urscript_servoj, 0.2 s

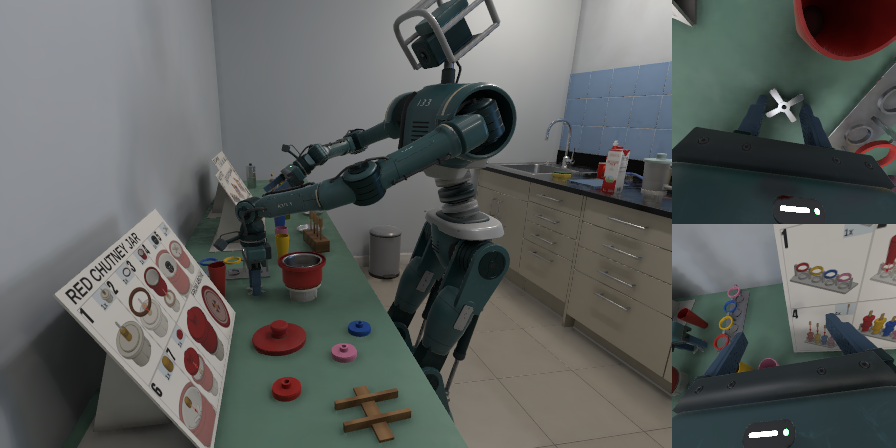R joints 50 63 -67 120 21 -53 -116, 535 -239 204, 81 13 -57, 14 -99 -1, 110. L joints 64 6 -75 36 65 -76 -141, 592 118 18, 0 0 -100, 17 -99 0, 46. Torso joints 445. Base. Camera 557 1110 463, -18 -95 -27, -98 18 0
servoj([0.8783, 1.1001, -1.1769, 2.0980, 0.3654, -0.9190, -2.0165]) # right
rq_move(1) # right
servoj([1.1143, 0.1084, -1.3093, 0.6259, 1.1314, -1.3195, -2.4592]) # left
rq_move(147) # left
set_torso([0.445])
set_base([0.000, 0.000, 0.0000])

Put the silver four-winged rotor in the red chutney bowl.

servoj([1.1130, 0.1049, -1.3085, 0.6158, 1.1317, -1.3149, -2.4652]) # left
rq_move(216) # left
set_base([0.000, 0.000, 0.0001])
